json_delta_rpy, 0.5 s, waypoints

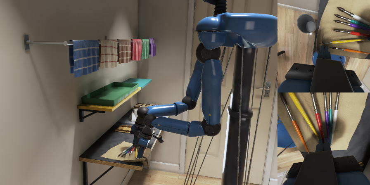R 483 8 792, 20 0 -98, 98 0 20, 6. L 413 173 803, 26 0 -97, -2 -100 0, 2. Base. Camera 106 1441 1468, 24 -95 -22, -97 -25 2

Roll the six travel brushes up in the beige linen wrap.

{"right": {"position": {"x": 11.8, "y": 2.4, "z": -9.2}, "rotation": {"roll": 0.2, "pitch": -8.1, "yaw": -3.1}, "grip": 0.00}, "left": {"rotation": {"roll": 0.0, "pitch": 0.5, "yaw": -0.2}, "grip": 0.00}, "base": {"forward": 0.1, "left": -0.1, "turn_left": 0.0}}
